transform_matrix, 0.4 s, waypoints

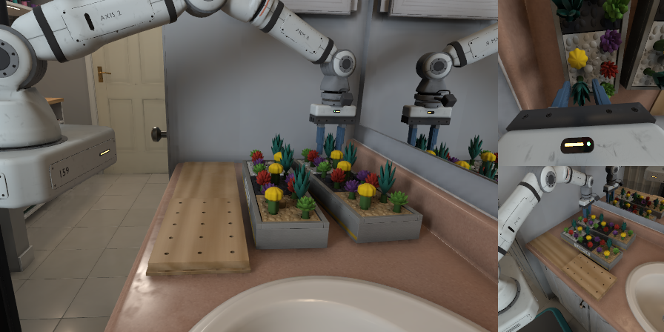R 713 293 87, -1 0 -100, -96 -27 1, 41. Base. Camera 577 -630 302, -8 96 -28, 100 9 2
matrix: 0.273 -0.962 -0.014 0.713 -0.962 -0.273 0.000 0.293 -0.004 0.013 -1.000 0.087; gripper: 0.041
base: 0.000 0.000 0.000

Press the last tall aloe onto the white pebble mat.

matrix: 0.265 -0.964 -0.001 0.712 -0.964 -0.265 0.000 0.292 0.000 0.001 -1.000 0.121; gripper: 0.069
